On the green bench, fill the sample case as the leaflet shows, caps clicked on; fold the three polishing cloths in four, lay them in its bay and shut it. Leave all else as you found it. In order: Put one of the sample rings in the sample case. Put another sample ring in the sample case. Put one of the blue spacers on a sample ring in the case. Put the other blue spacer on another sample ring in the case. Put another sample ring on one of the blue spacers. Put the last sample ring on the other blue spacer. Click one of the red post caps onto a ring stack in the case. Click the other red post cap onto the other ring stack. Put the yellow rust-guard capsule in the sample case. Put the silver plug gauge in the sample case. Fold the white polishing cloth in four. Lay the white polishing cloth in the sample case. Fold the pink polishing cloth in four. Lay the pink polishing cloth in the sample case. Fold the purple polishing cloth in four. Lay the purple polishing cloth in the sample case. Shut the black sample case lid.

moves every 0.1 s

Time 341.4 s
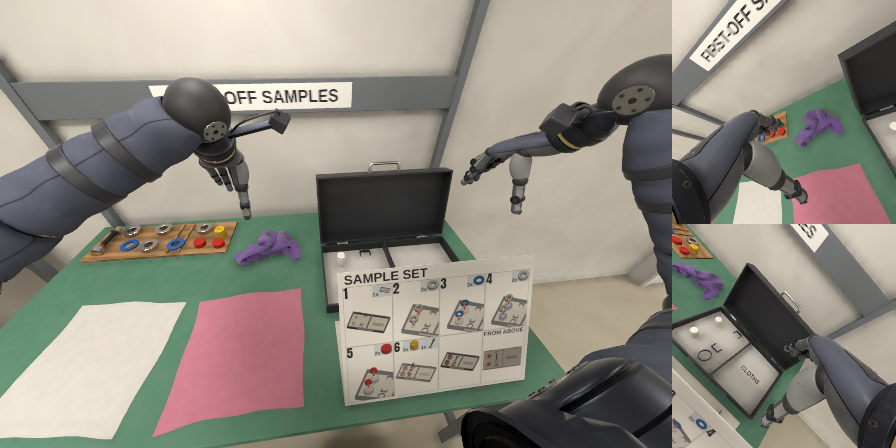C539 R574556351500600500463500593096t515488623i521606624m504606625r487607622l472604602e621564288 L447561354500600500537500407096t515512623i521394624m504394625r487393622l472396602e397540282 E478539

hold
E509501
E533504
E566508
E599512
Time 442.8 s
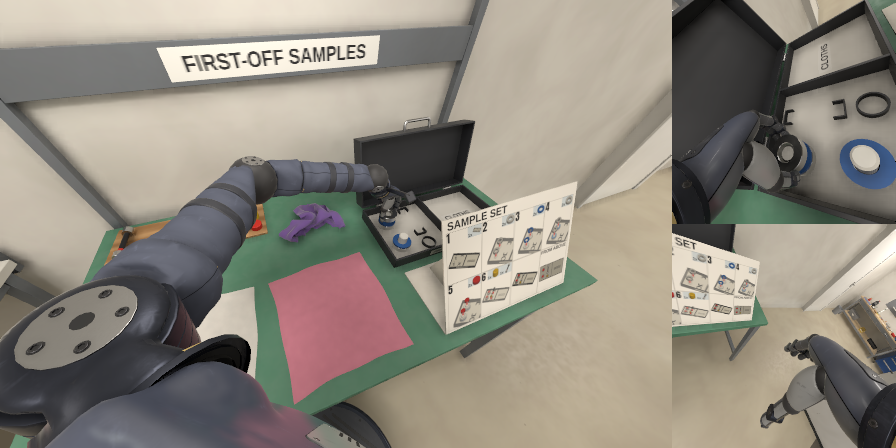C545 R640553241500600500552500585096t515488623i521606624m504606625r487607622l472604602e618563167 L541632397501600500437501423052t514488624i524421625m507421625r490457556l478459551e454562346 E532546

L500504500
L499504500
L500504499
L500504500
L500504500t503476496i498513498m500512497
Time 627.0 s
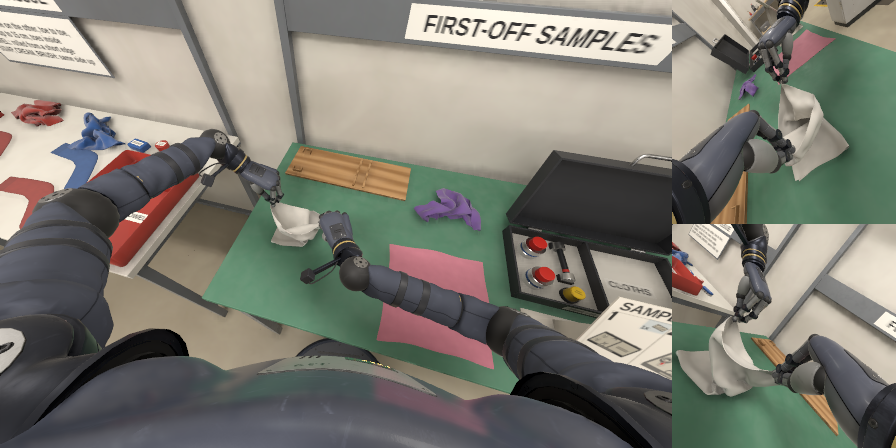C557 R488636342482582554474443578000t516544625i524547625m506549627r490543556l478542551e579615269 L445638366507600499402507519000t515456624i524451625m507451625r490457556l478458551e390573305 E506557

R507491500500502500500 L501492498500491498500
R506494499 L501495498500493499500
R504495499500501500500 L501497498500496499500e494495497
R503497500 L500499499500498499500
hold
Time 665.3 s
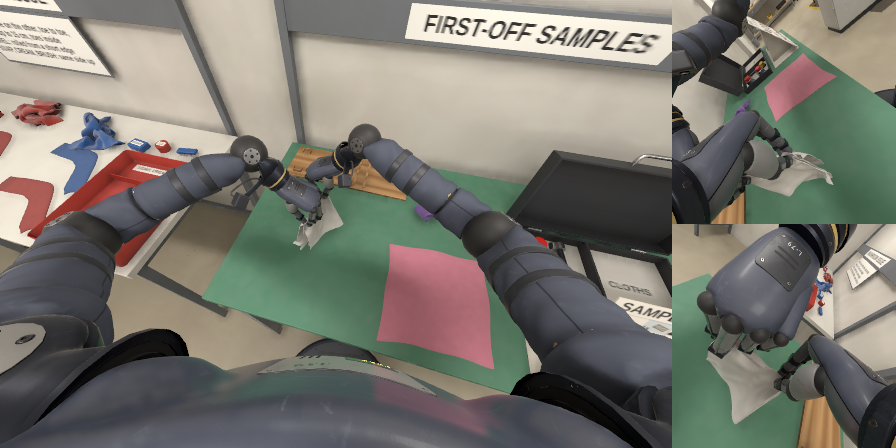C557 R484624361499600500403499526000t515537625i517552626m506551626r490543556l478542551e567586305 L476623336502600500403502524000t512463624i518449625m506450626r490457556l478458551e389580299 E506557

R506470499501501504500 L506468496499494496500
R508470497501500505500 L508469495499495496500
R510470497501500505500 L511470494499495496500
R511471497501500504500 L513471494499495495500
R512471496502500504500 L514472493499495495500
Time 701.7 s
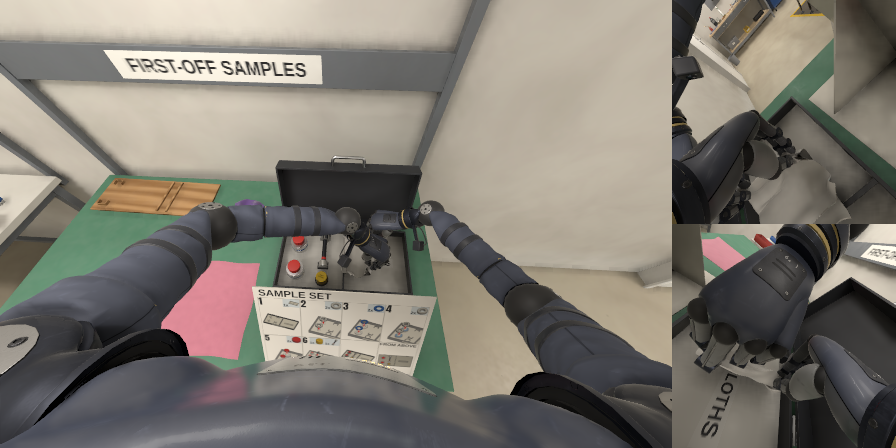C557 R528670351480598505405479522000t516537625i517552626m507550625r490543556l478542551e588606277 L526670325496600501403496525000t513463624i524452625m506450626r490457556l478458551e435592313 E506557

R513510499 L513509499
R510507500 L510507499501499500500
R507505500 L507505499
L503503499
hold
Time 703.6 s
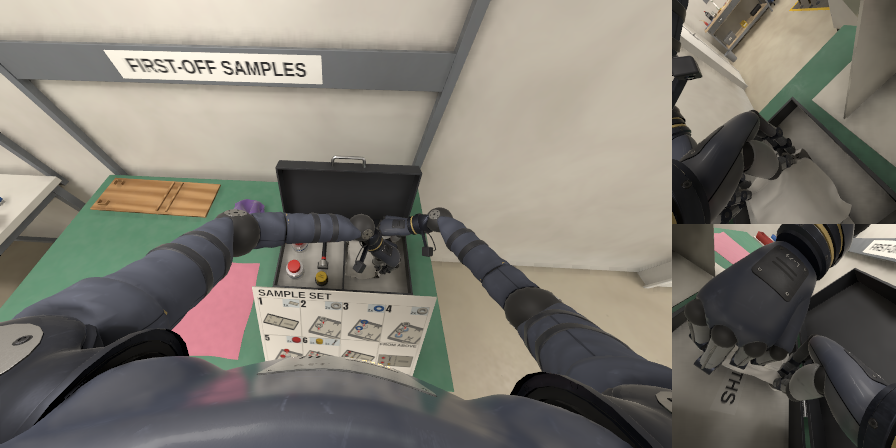C557 R535676350480598504405479522000t516537625i517552626m507550625r490543556l478542551e588607275 L534676324494600501403493524000t513463624i524452625m506450626r490457556l478458551e445595311 E506557

R504504500 L505504499501500501500
R504504500 L505503499
R504503500 L505503499
R505504499 L504504499
R505504499 L504504499500500501500
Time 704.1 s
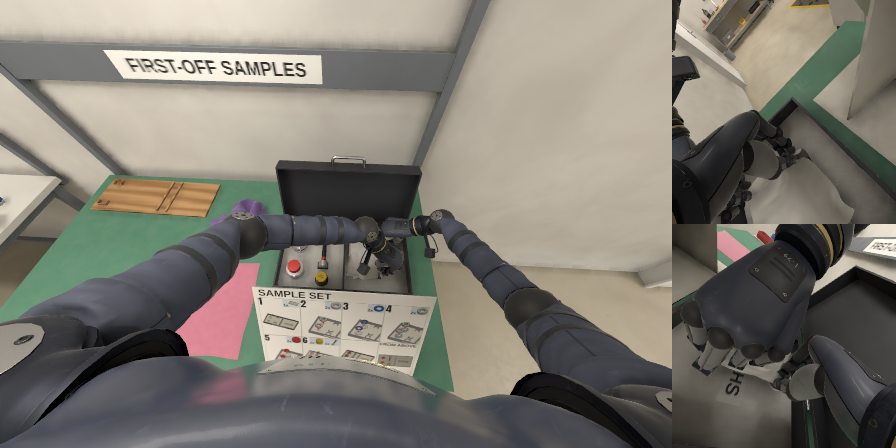C557 R538678350480598505405479522000t516537625i517552626m507550625r490543556l478542551e588607275 L536678324493600502403492524000t513463624i524452625m506450626r490457556l478458551e448595310 E506557

R504503499 L505503499
R504503500 L505503499
R505504500 L504503500500500501500
R504503500 L505503500
R504503500 L505503499
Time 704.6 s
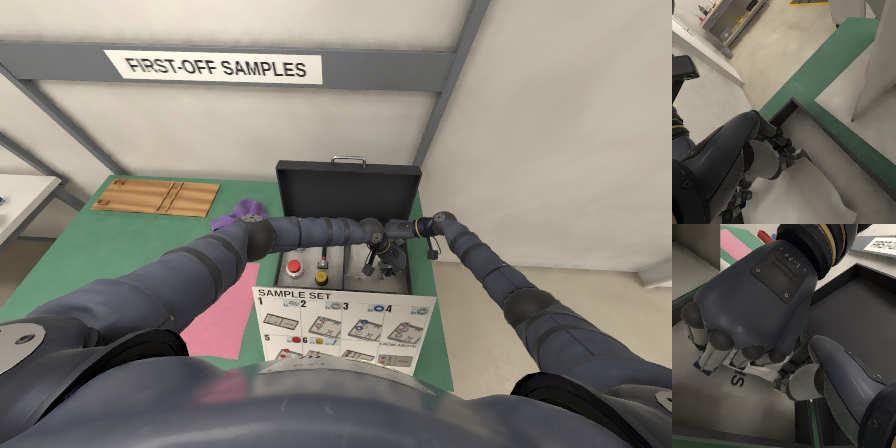C557 R540680350480598505405479522000t516537625i517552626m507550625r490543556l478542551e588607275 L539680324491600502403491524000t513463624i524452625m506450626r490457556l478458551e453596309 E506557

R504503500 L505503499501500501500
R505503500 L505503499
R505503500 L505503499e507504495
R505504500 L504504500500500501500e507505494
R504503500 L504503499e507504495
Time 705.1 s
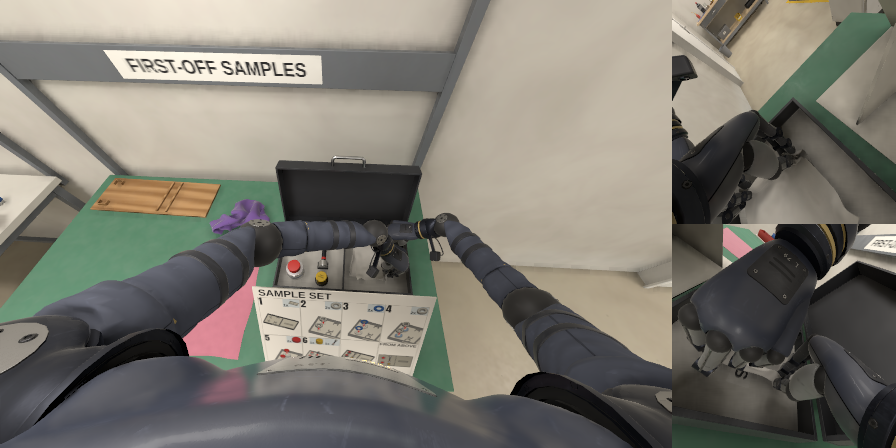C557 R542682350480598505405479522000t516537625i517552626m507550625r490543556l478542551e587607276 L541682324490599503404489524000t513463624i524452625m506450626r490457556l478458551e457598306 E506557

R505503500 L505503499
R505503500 L505503499
R504503500 L504503499500500501500
R503502500 L503502500
hold
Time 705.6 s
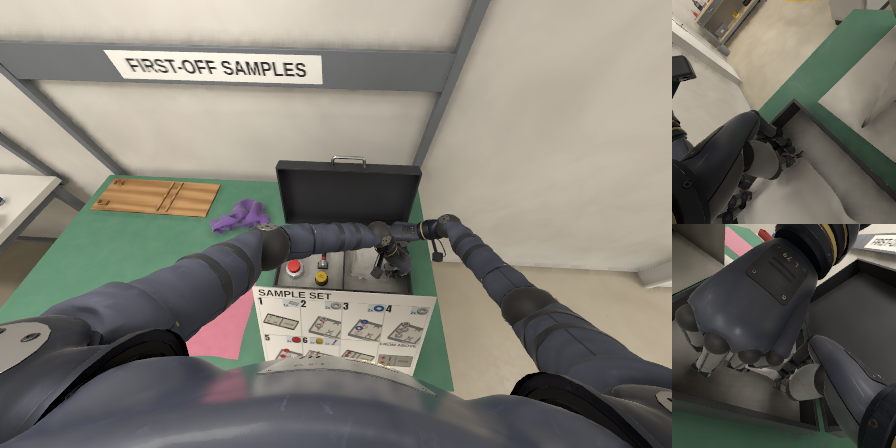C557 R545684350480598505405479522000t516537625i517552626m507550625r490543556l478542551e587607276 L543684324488599503404488524000t513463624i524452625m506450626r490457556l478458551e461598305 E506557

hold
hold
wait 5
Rt503530487i503485494m498488493 Lt505472488i496510495m499513492
Rt501517493i504492497m499498497r500499502l501499502 Lt504484494i499501499m499504496r500502502l501501502
Rt499499498i504505499m501511501r500498507l501498505 Lt503502499i501488501m501490499r500501503l501502505
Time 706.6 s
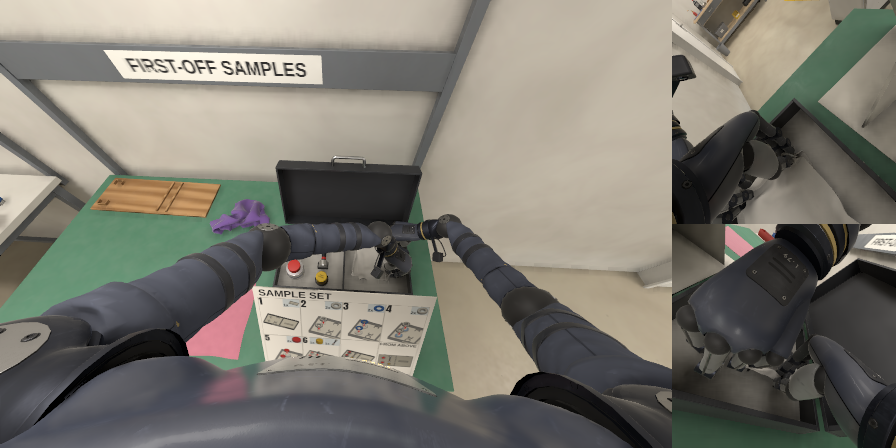C557 R545684350480598505405479522000t518537625i522553626m507551625r490543556l478542551e587607276 L543684324488599503404488524000t512463624i522451625m504450625r490457556l478459551e461598305 E506557

Rt497489499i502514500m500515500r500498506 Lt503511501i502483501m502485500r500501506
Rt497487500i501515500m499516500l500499504 Lt502513501i500483500m502483500r500501505l500501504
Ri501513500r500500502 Lt500511501r500501503
Rt500496500i500505499m500504500r500500502l500500502 Lt500504500i500496500m500496500r500500502l500500502
Ri500501499 L500499500r500500502l500500502
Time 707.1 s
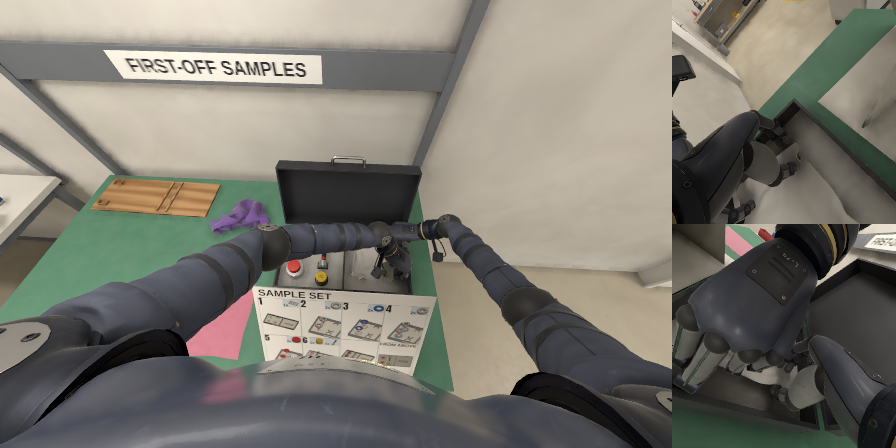C557 R545684350480598505405479522028t515526624i523568625m506568625r490541563l479540557e587607276 L543684324488599503404488524028t515474624i523432625m507431625r490459563l479461557e461598305 E506557

R500499500i500499500r500500502l500500502 Li500501500
Rr500500502 Lm500501500r500500502l500500502
Ri500501500r500499502 Lr500500502
Rt500505499i500499499m500498499r500499501
R500499499t500508499i500497499m499496499r500500497l501500498 L500499500r500501501
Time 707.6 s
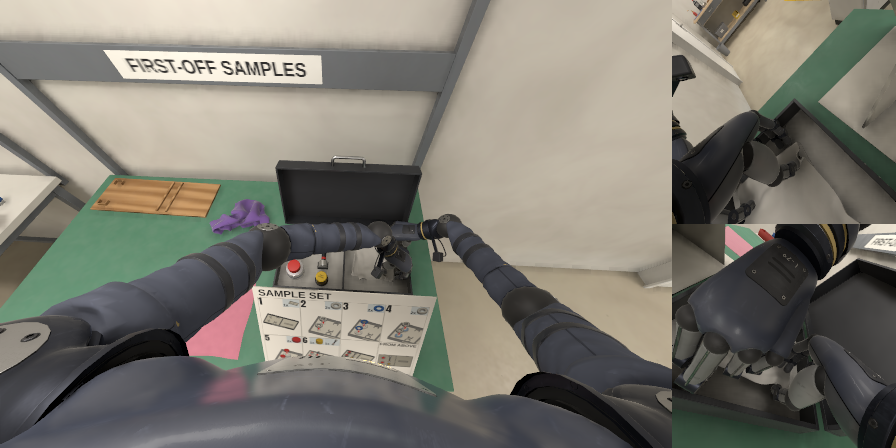C557 R545683350480598505405479522024t515528624i523567625m507567625r490540566l478540559e587607276 L543683324488599503404488524027t515474624i523432625m506433625r490459566l478461560e461598305 E506557

Rt500509499
R500499500t500506499l501501497 L500499500
R500498500t500502500m500498500r500500497 L500498499
R500497500t500499500l500500498 L500497500
Rt500497501i500500501m500500501r500500497l500500498 L499498500
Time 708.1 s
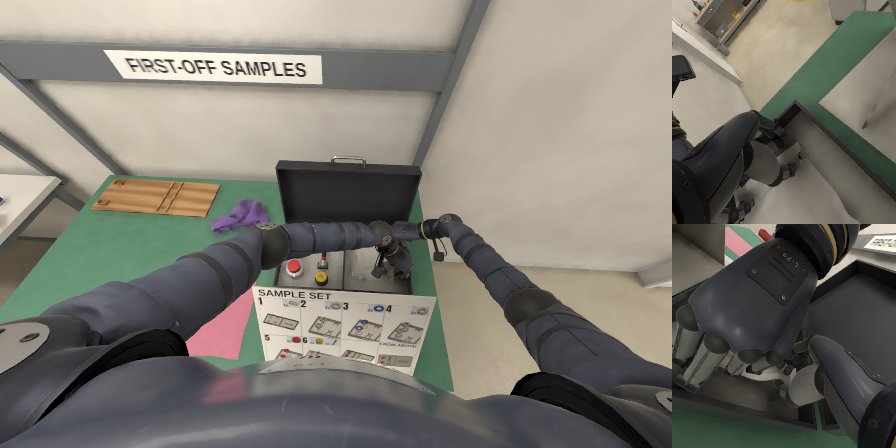C557 R545682350480598505405479522015t515534623i523565624m506563624r490541561l479540555e588607275 L544682324488599503404488524027t515474624i523432625m506433625r490460566l478461560e460598305 E506557

Rr500501499
Rt500497501l500500501
Rt500499500r500500502
Rt500499500m500499500r500499503l500499502
Rl500499502
R499500500r500500502
R498500500l500500502
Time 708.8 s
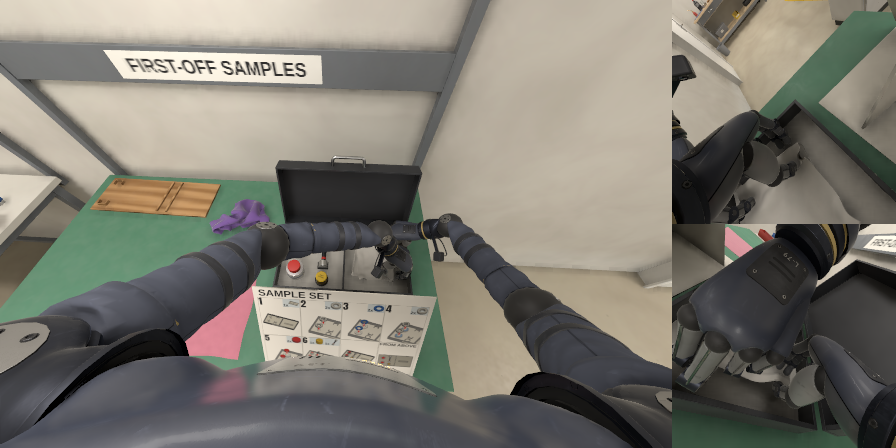C557 R545682350480598505405479522018t515531624i523565625m506563625r491540563l478539557e588607275 L543682323488599503404488524027t515474624i523432625m506433625r490460566l478461560e460598305 E506557

Rr499500502
Rt500496501i500501500m501503500l500500502
Rt500495501i500502500m501505500r500500502
Rm500504500r500500502 L500499500t500503500i500497500m500497500
R500495500t500491500i500508500m500509500 L500493500t500506500i500493500m500493500
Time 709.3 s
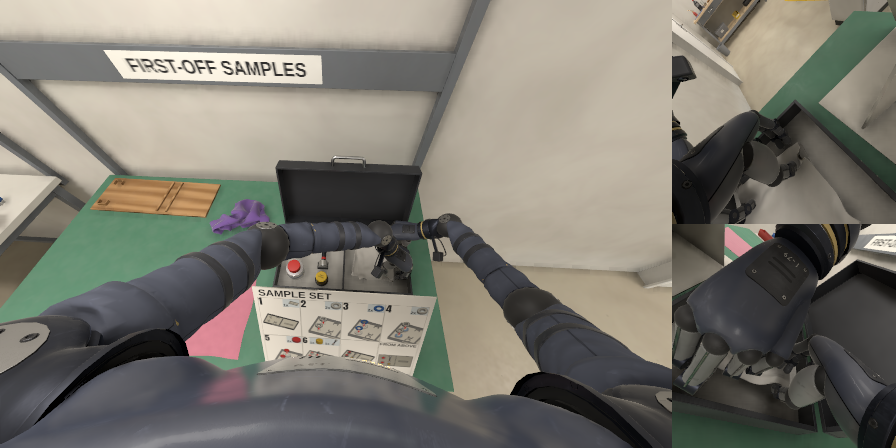C557 R544682350480598505405479522024t515527625i523566625m507567625r490541565l478539559e588607275 L543682323488599503404488524027t515475624i523432625m506432625r490460566l478461560e460598305 E506557

R499488500 L499485500500500499500i500494500
R498481500l501500500e513494497 L498475500500500498500
R498476500e516492496 L497468500499500497500
R498471500 L493462501499499496500
R499468499500502500500 L487460502498498494500
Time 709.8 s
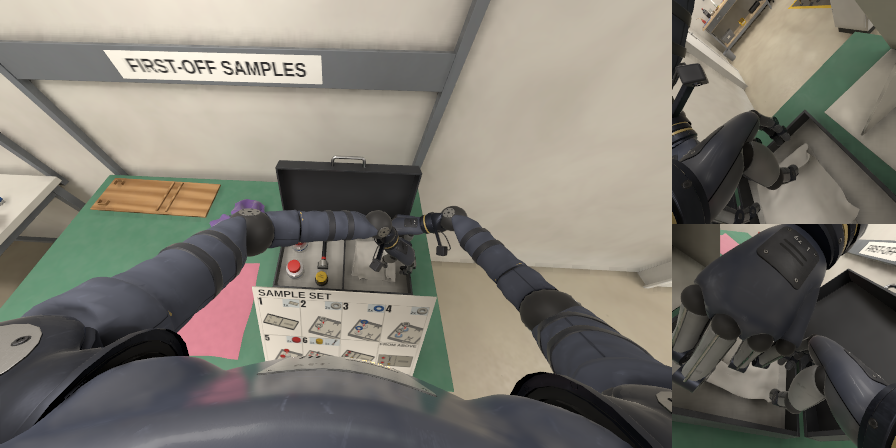C557 R544673350480598505405480522039t515520624i523574625m506574625r490540566l479539559e594604273 L543670324492600502403491524039t515480624i523426625m507426625r490460566l478461560e450593312 E506557

R500466498500504500500 L480461503498497492500
R500467497500505501500 L473464504498497492500
R500467495500506501500 L468467504498497492500
R501467493500507500500 L466470504498497492500
R501467493500507500500 L466471505498497492500
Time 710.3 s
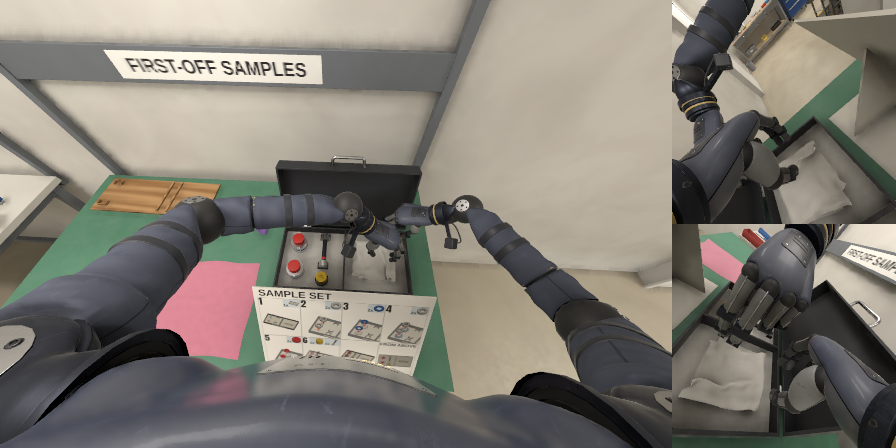C557 R544654348481598507407479532039t515520624i523574625m506574625r490540566l479539559e605599267 L528649325508600500402507518039t515480624i523426625m507426625r490460566l478461560e426588314 E506557

R501467492500506500500 L465471505498497493500e455488494
R500467492500506501500 L465471504498496494500e457486493
R500468492500507501500e517485492 L466471504498495495500
R499468492500508501500 L467471503499495496500
R497467492500508501500 L467470503500495497500
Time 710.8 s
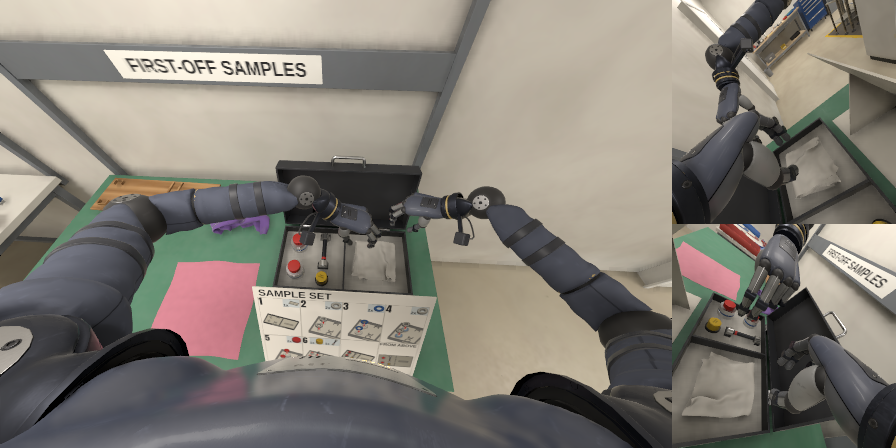C557 R544636344481598510413478544039t515520624i523574625m506574625r490540566l479539559e614592262 L510633328519598499402519510039t515480624i523426625m506426625r490460566l478461560e403581309 E506557

R495468491500508501500 L467470503500494498500
R493468491501508501500 L467471503499494498500
R491469492501508501500 L466472503499494498500
R490469492501508501500 L465472503499494499500
R489469491500507502500 L465472503500494499500
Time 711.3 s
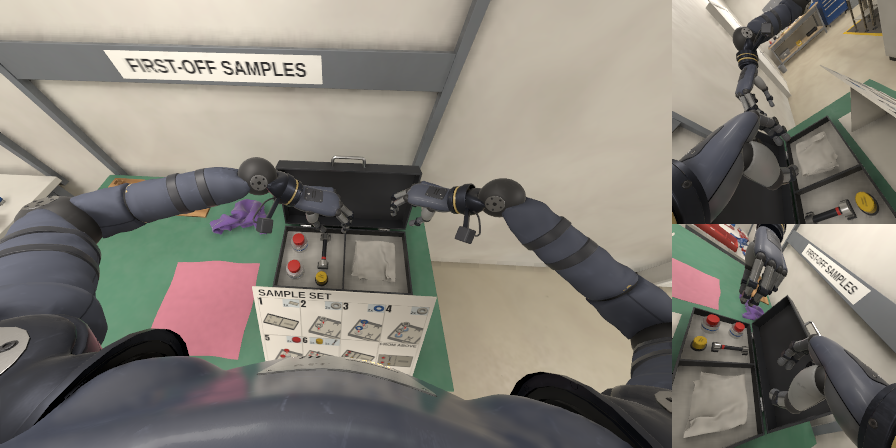C557 R540618339481597514421476556039t515520624i523574625m506574625r490540566l479539559e619587259 L492617329523597501403523499039t515480624i523426625m506426625r490460566l478461560e385572300 E506557

R489470491500507501500 L465473502500494498500
R489474492501507501500 L468477502499495498500
R489478493501506501500 L472481502499496499500
R491483495500505501500 L479485502500497499500
R494487496500503501500 L485489501500497499500
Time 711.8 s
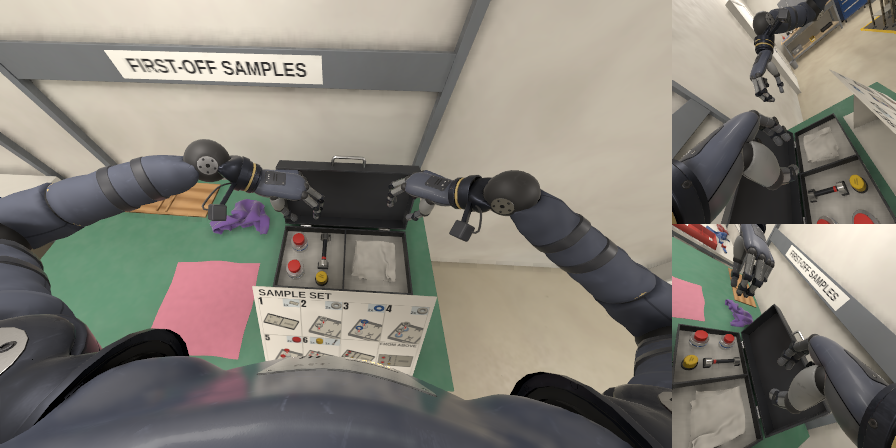C557 R535605335481597518428474565039t515520624i523574625m506574625r490540566l479539559e619585261 L476605331525597503404526490039t515480624i523426625m506426625r490460566l478461560e373563289 E506557

R498493498500502500500 L492494501
R500498499
L500500500
hold
hold
B500500497
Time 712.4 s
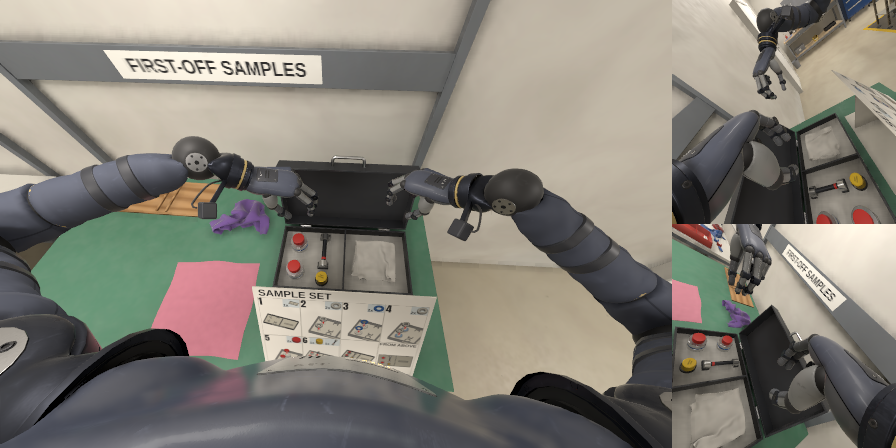C557 R534603335481597518430474566039t515520624i523574625m506574625r490540566l479539559e619585261 L473603330526597503404526488039t515480624i523426625m507426625r490460566l478461560e371562286 E506557

B499500492
B497500484
B495500477
B495500470
B494500463
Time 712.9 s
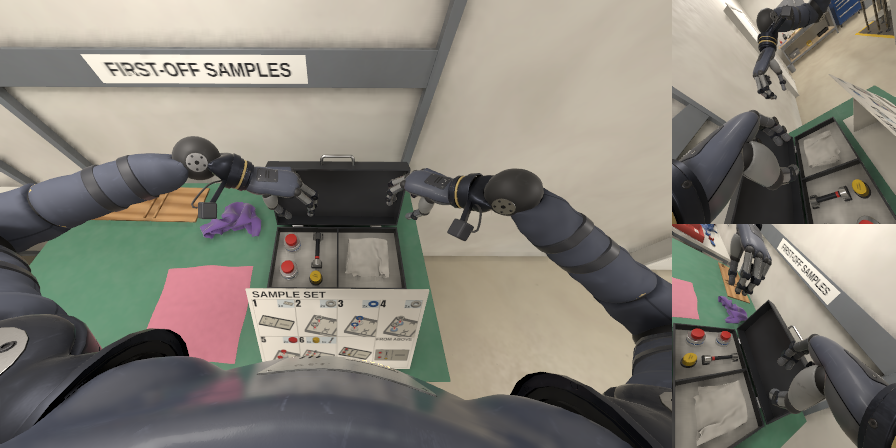C557 R534603335481597518430474566039t515520624i523574625m506574625r490540566l479539559e619585261 L474603330526597503404526488039t515480624i523426625m506426625r490460566l478461560e371562287 E506557

R501500500 L501500500 B492500457
R501500500 B491500451
B490500446
L501499499 B489501440
B489501435
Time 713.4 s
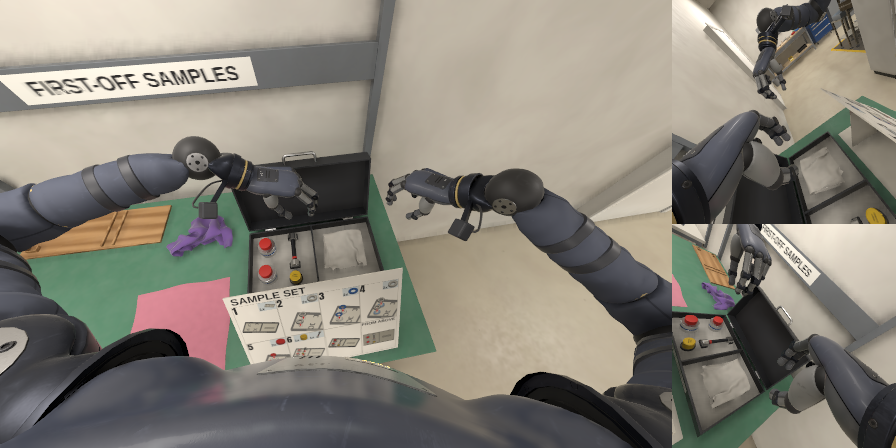C557 R534603335481597518430474566039t515520624i523574625m506574625r490540566l479539559e619585261 L474603331526597503404526488039t515480624i523426625m507426625r490460566l478461560e371562287 E506557

R501500499 B488501431
B487501428
L500500500 B486501424
B486501421
B486501419
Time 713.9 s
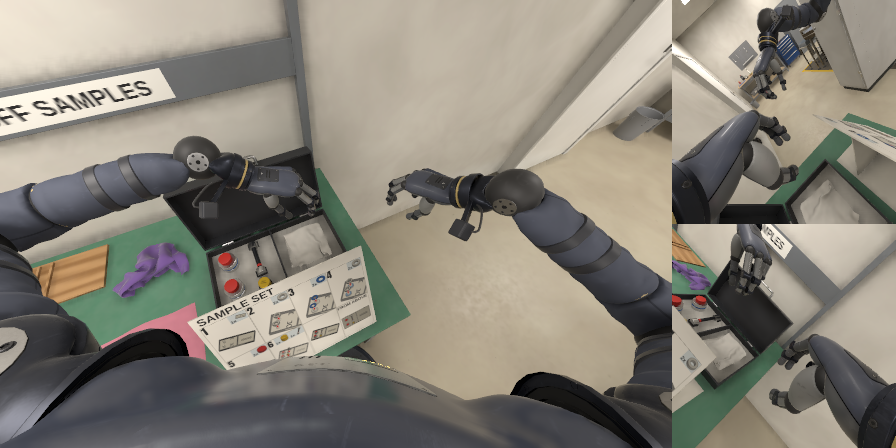C557 R534603335481597518430474566039t515520624i523574625m506574625r490540566l479539559e619585261 L474603331526597503404526488039t515480624i523426625m506426625r490460566l478461560e371562287 E506557

B485501417
B485501415
B485501415
B485501415
B485501416
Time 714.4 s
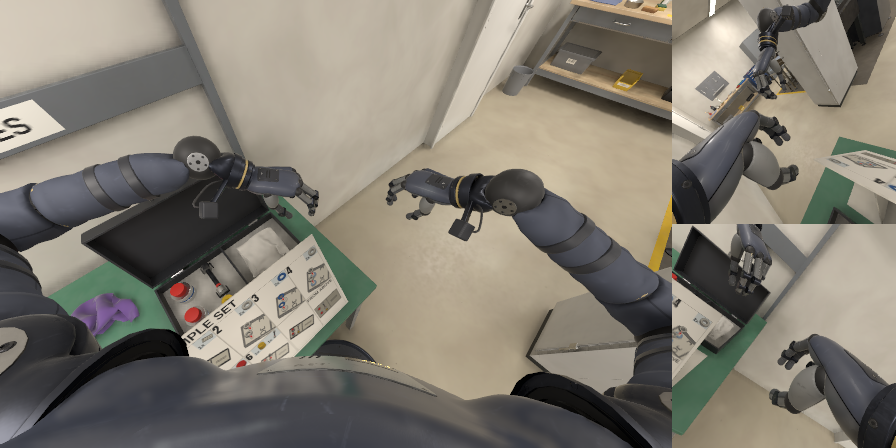C557 R534604335481597518430474566039t515520624i523574625m506574625r490540566l479539559e619585261 L474603331526597503404526488039t515480624i523426625m506426625r490460566l478461560e371562287 E506557

B485501417
B485501419
B486501422
B487501425
B487501428
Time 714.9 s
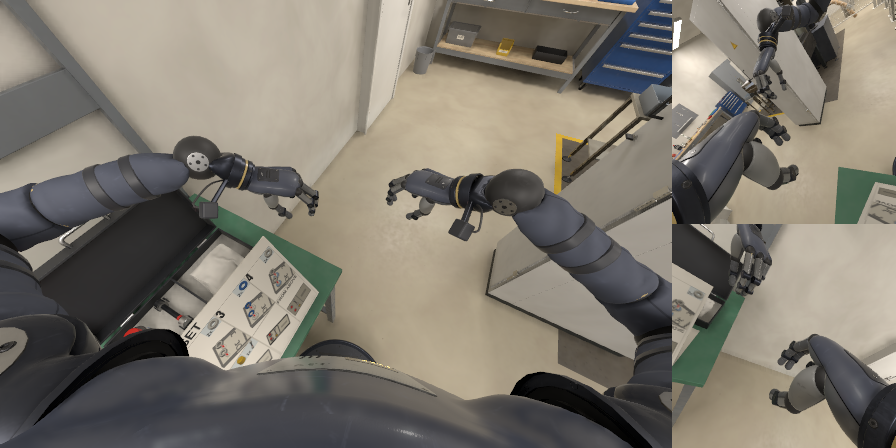C557 R534603335481597518430474566039t515520624i523574625m506574625r490540566l479539559e620585257 L474603331526597503404526488039t515480624i523426625m507426625r490460566l478461560e373562290 E506557

B488501433
B489501438
B490501443
B490501448
L499500500 B492501454
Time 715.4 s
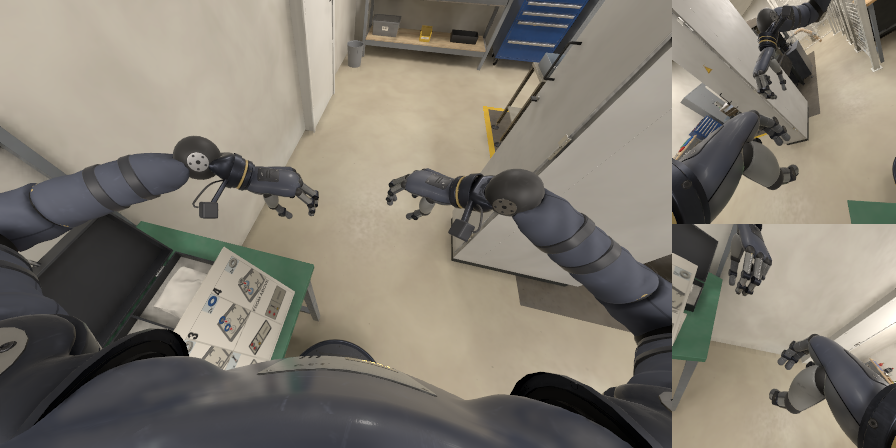C557 R534603335481597518430474566039t515520624i523574625m506574625r490540566l479539559e620585258 L474603331526597503404526488039t515480624i523426625m506426625r490460566l478461560e372562289 E506557

B493501460
R499500500 L499500500 B494501467
B495501474
L499500500 B497501480
R499500501 B498500487
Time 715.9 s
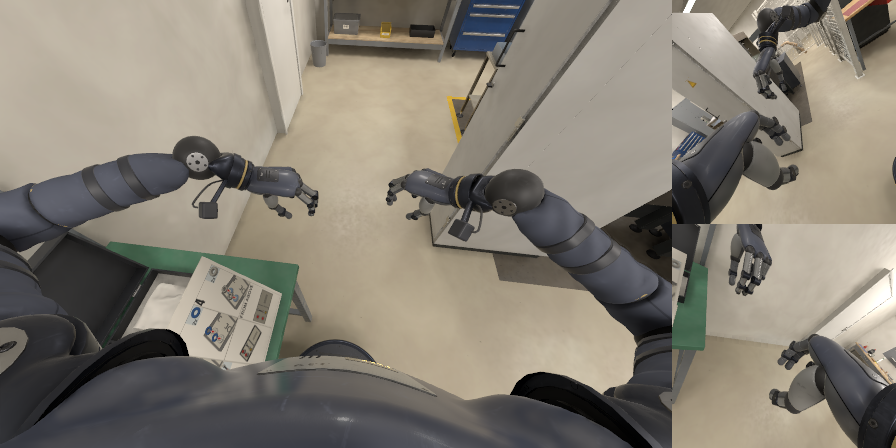C557 R534603335481597518430474566039t515520624i523574625m506574625r490540566l479539559e619585261 L474603331526597503404526488039t515480624i523426625m507426625r490460566l478461560e371562287 E506557

R498500501 L499500500 B499500494
B496500499
B489500500
B479500501
B470500501
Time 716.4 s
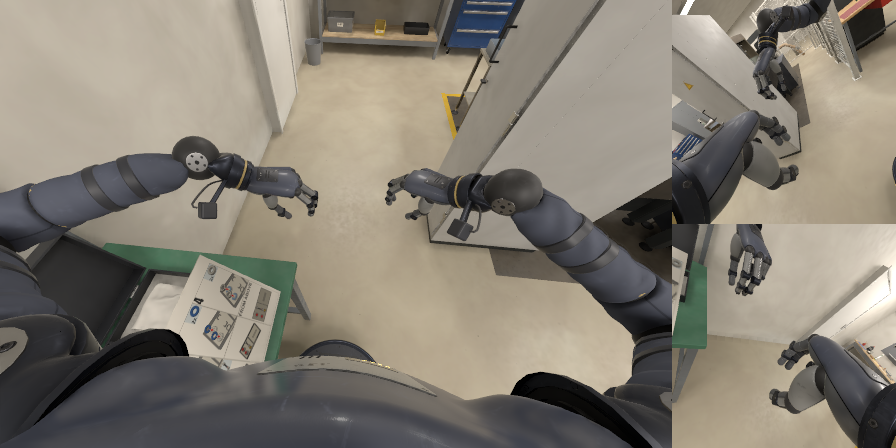C557 R534604334481597517430475566039t515520624i523574625m506574625r490540566l479539559e619585258 L474604330526597503404526488039t515480624i523426625m506426625r490460566l478461560e371562283 E506557

B461500502
B453500502
B446500502
B441500502
B437500501
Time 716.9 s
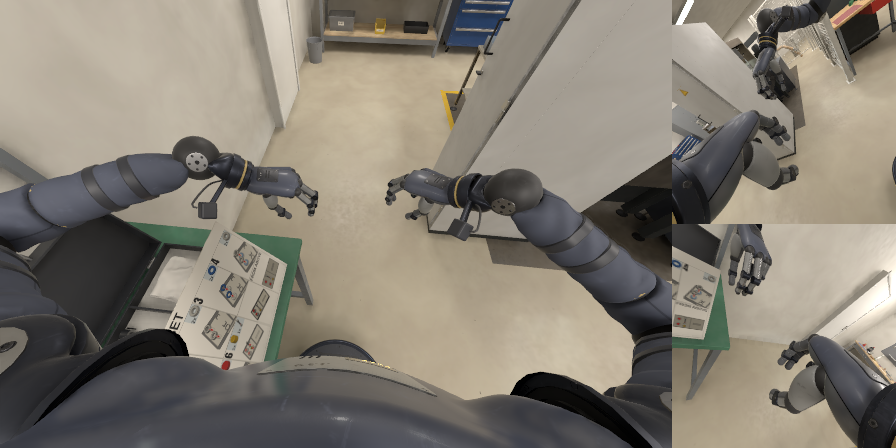C557 R534604335481597518430474566039t515520624i523574625m506574625r490540566l479539559e619585261 L474603330526597503404526488039t515480624i523426625m506426625r490460566l478461560e371562286 E506557

B433500501
B431500500
B430500500
B431500500
B434500500
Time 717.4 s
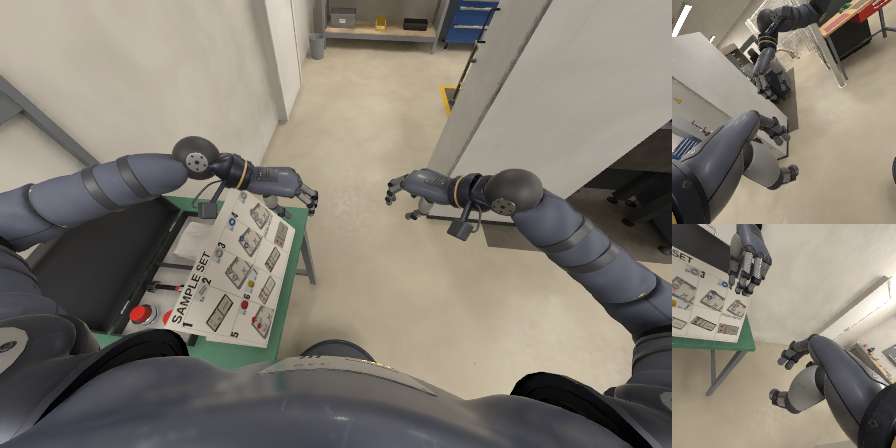C557 R534603335481597518430474566039t515520624i523574625m506574625r490540566l479539559e619585262 L474603331526597503404526488039t515480624i523426625m506426625r490460566l478461560e371562287 E506557

B437500500
L500501502 B442500500
B448500500
B455500500
B462500500
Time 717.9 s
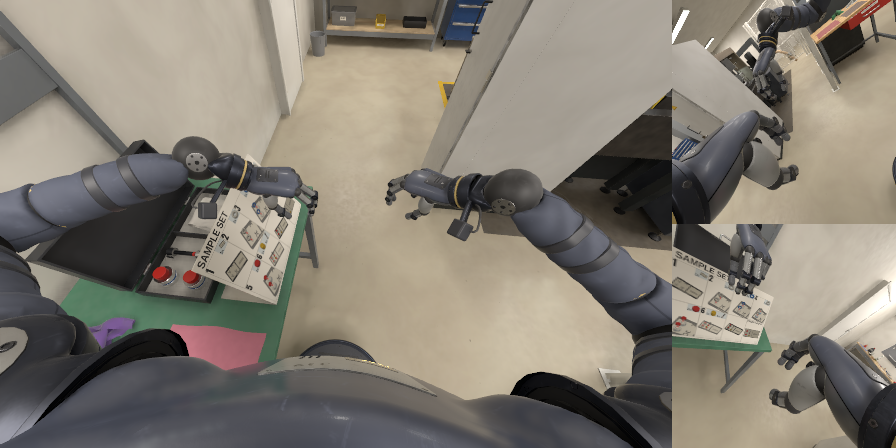C557 R534603335481597518430474566039t515520624i523574625m506574625r490540566l479539559e619585262 L474603331526597503404526488039t515480624i523426625m506426625r490460566l478461560e371562288 E506557

B471500500
B481500500
B491500500
B498500501
B500500505
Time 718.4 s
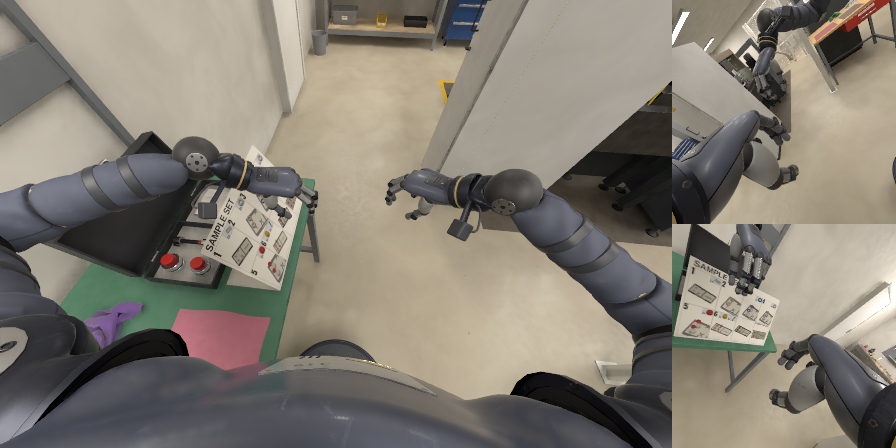C557 R534603335481597518430474566039t515520624i523574625m506574625r490540566l479539559e619585262 L474603331526597503404526488039t515480624i523426625m507426625r490460566l478461560e371562287 E506557

B501500512
B502500520
B502500526
B502500533
R499500501 B502500539
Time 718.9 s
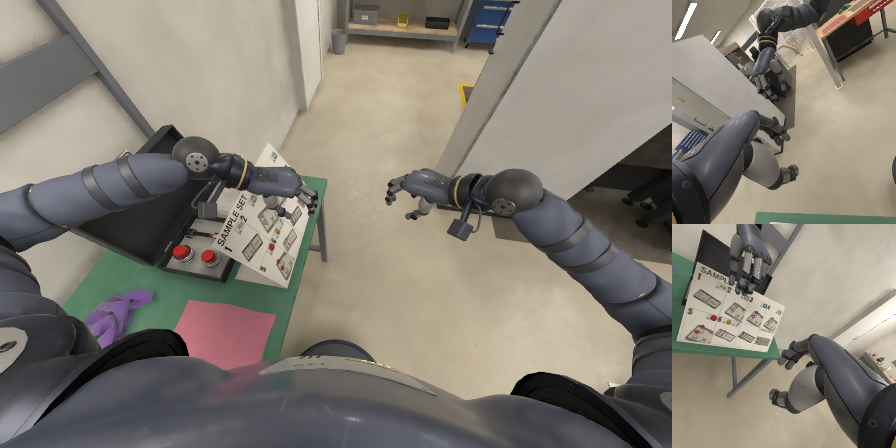C557 R534603335481597518430474566039t515520624i523574625m506574625r490540566l479539559e619585262 L474603331526597503404526488039t515480624i523426625m507426625r490460566l478461560e371562287 E506557

L499500501 B503500545
B503500550
B503500556
R499499499500499500500 L499500499 B503500561
B504500566
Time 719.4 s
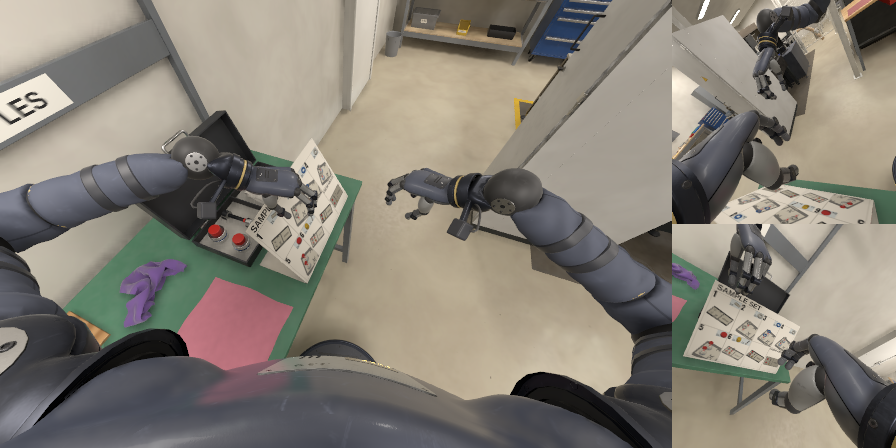C557 R533603335481597518429474566039t515520624i523574625m506574625r490540566l479539559e619585262 L473603330526597503404526488039t515480624i523426625m506426625r490460566l478461560e371562286 E506557

R499500500 B504500570
B504500574
B505500577
B505500579
B505500581
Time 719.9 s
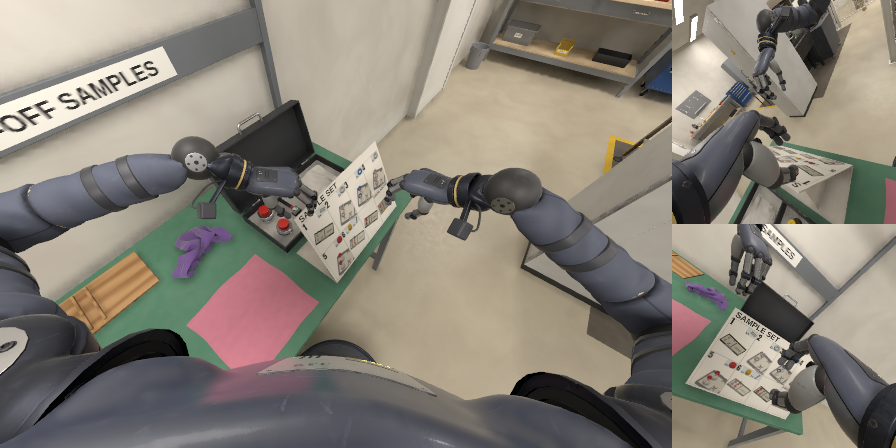C557 R533603335481597518429474566039t515520624i523574625m506574625r490540566l479539559e619585262 L473603330526597503404526488039t515480624i523426625m506426625r490460566l478461560e371562286 E506557

L499500499 B505501583
B505501585
B505501585
B505501585
B505501584
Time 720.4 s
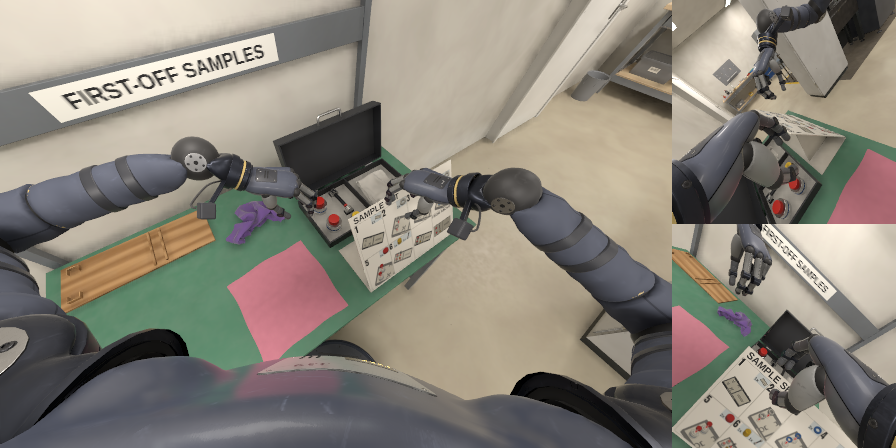C557 R533603335481597518429474566039t515520624i523574625m506574625r490540566l479539559e619585262 L473603330526597503404526488039t515480624i523426625m506426625r490460566l478461560e371562286 E506557

B504501583
B504501581
B505501580
B505501577
B504501574
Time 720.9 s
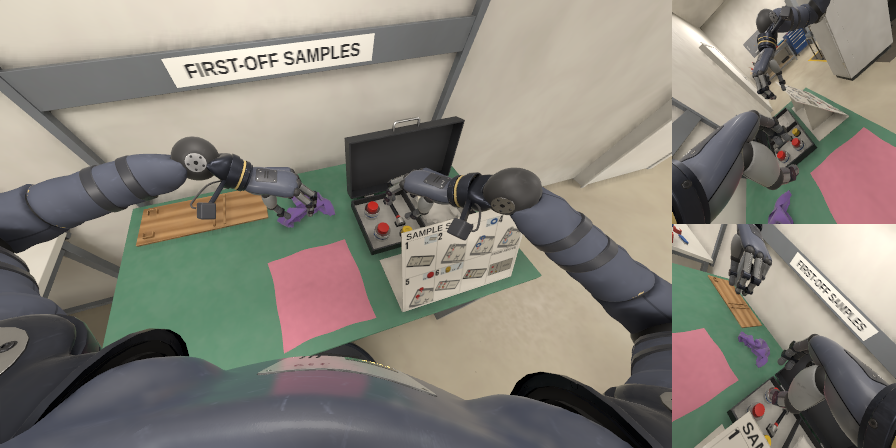C557 R533603335481597518429474566039t515520624i523574625m506574625r490540566l479539559e619585262 L473603330526597503404526488039t515480624i523426625m506426625r490460566l478461560e371562286 E506557

B504501570
B504501566
B503501562
B503501557
B503501552
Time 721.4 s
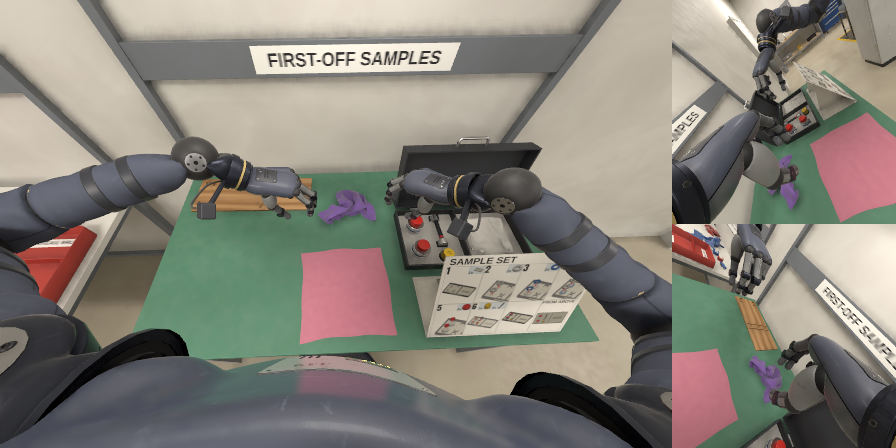C557 R533603335481597518429474566039t515520624i523574625m506574625r490540566l479539559e618585264 L473604330526597503404526488039t515480624i523426625m507426625r490460566l478461560e369562284 E506557

B503501546
R501500500 L501500501 B502501540
B501501534
B501501528
L501499499 B501501522
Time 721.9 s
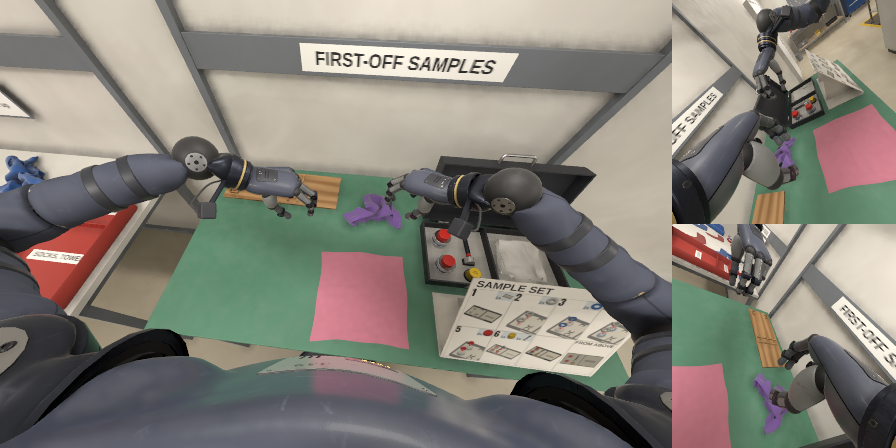C557 R534603335481597518429474566039t515520624i523574625m506574625r490540566l479539559e619585262 L473604331526597503404526488039t515480624i523426625m507426625r490460566l478461560e371562286 E506557

R501500499 B501501515
R502500500500501500500 L502500500 B500501508
R501500500
hold
hold
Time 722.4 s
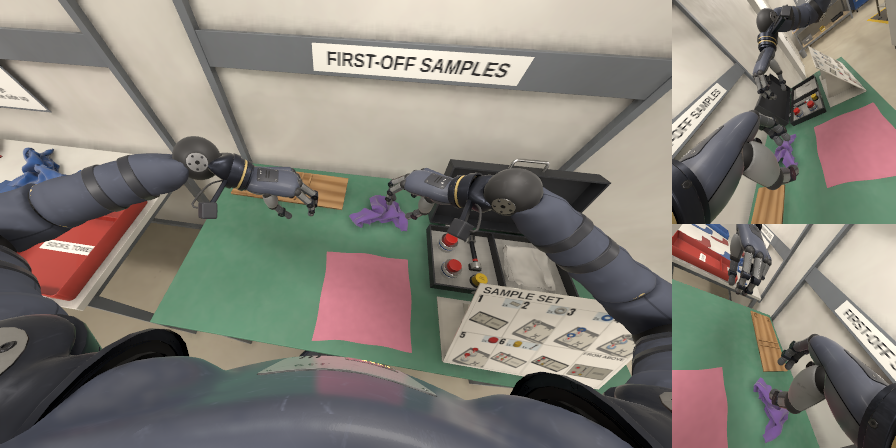C557 R534603335481597518430474566039t515520624i523574625m506574625r490540566l479539559e619585261 L474603331526597503404526488039t515480624i523426625m507426625r490460566l478461560e371562287 E506557

hold
L499500500
R500500500
hold
hold
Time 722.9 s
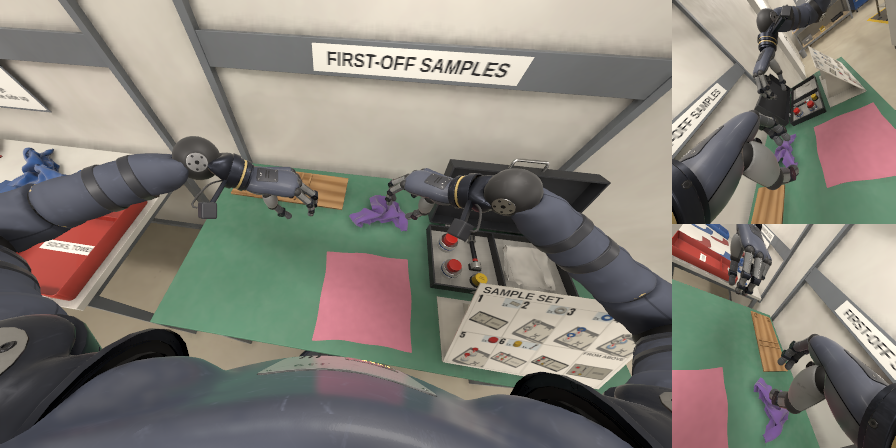C557 R534603335481597518430474566039t515520624i523574625m506574625r490540566l479539559e619585261 L474603331526597503404526488039t515480624i523426625m506426625r490460566l478461560e371562287 E506557

R501504498500501500500 L501508498499499499500 B500500500
R502510496499503500500 L501517497498497497500
R503515494499505499500 L500526495498495495500
R504518493499506499500 L500533493497494494500
R505521491499506499500 L501538492496493493500
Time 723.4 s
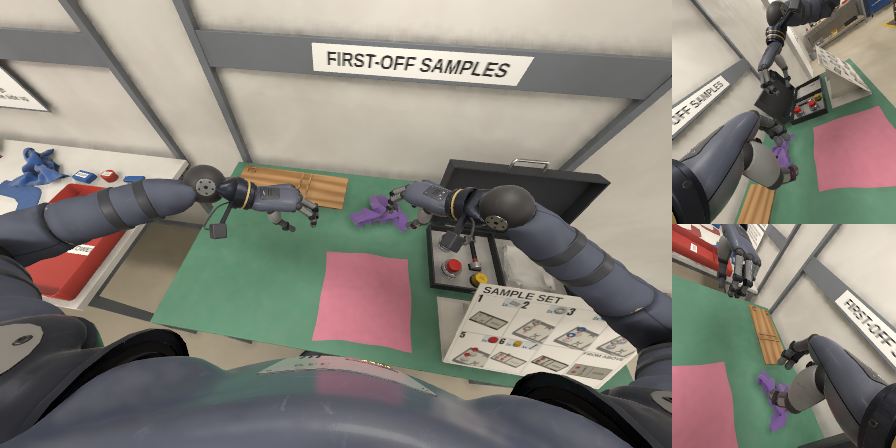C557 R536611332484597518435476572039t515520624i523574625m506574625r490540566l479539559e620587257 L474616328533594501408533480039t515480624i523426625m506426625r490460566l478461560e370566283 E506557

R505523491499507499500 L502541492496492492500
R505524491498508499500 L503543491496491491500
R506524490498508499500 L503544491496491491500
R506524490498507499500 L502543492496491491500
R505524490498507499500 L502542491495491490500
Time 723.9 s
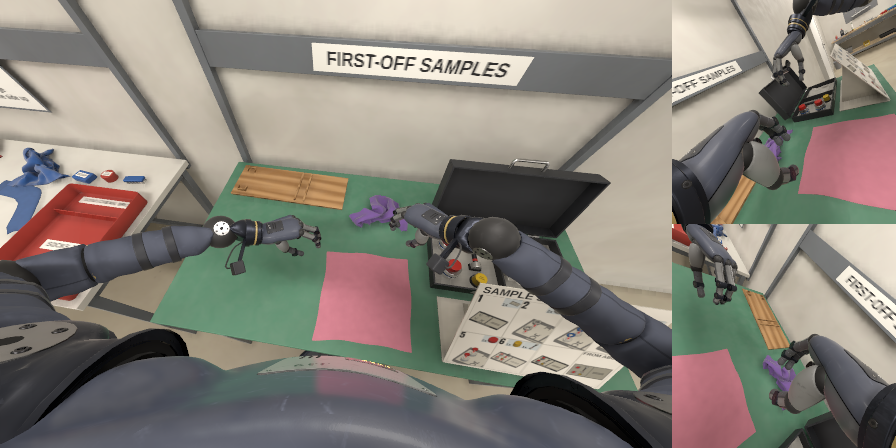C557 R539624327488598516445480581039t515520624i523574625m506574625r490540566l479539559e619591249 L476639324549587500419545462039t515480624i523426625m506426625r490460566l478461560e371578276 E506557

R505524490499508498500 L503539491495490490500
R505524490499508498500 L503535491495489491500
R505524489498508499500 L503529491496489493500
R506524489498508499500 L504524492496489496500
R506524490498508499500 L506519493496489502500
